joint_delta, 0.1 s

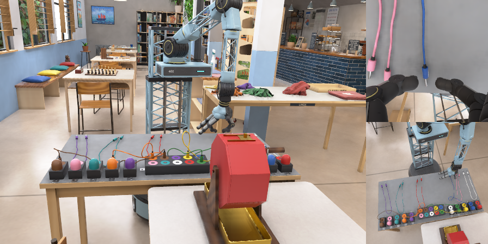R joints -26 54 -8 121 37 18 83, 500 167 38, -17 1 -99, -15 -99 2, 30, tips 0 -28 158, 30 125 157, 0 25 160, -30 125 157. Torso joints 641. Base. Camera 1984 -549 614, -91 29 -31, 30 95 4

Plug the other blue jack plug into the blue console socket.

R497517499486496503498496t500503500i500500500m500497500r500500500
